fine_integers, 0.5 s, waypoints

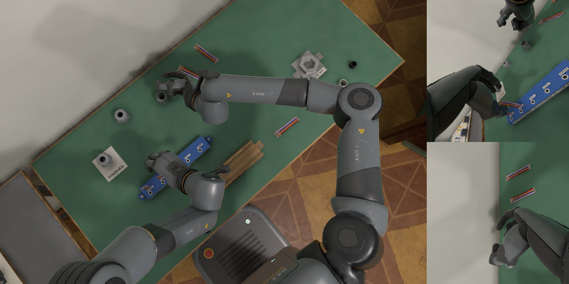R 700 -147 140, 77 63 -9, 32 -51 -80, 19, tips 17 22 108, 26 71 109, 6 44 75, -13 40 67. L 471 0 134, 10 36 -93, -99 -7 -13, 43, tips 17 -17 124, 26 -77 125, 6 -77 125, -15 -77 121. Camera 317 -59 1057, 15 -11 -98, -62 -78 -1
69981,-14742,14017,-17781,2234,-11370,1917,1696,2173,10773,2615,7088,10911,560,4392,7458,-1312,4044,6681,47116,4,13443,-20615,18823,2373,4297,1671,-1716,12384,2625,-7670,12479,560,-7656,12460,-1525,-7671,12095

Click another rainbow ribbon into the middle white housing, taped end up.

69258,-20739,11173,-24719,-122,-10827,1960,1702,2109,10776,2594,7060,10905,560,4371,7455,-1327,3979,6624,47148,36,13413,-20617,18826,2370,4288,1681,-1704,12385,2603,-7679,12476,560,-7663,12456,-1529,-7715,12090
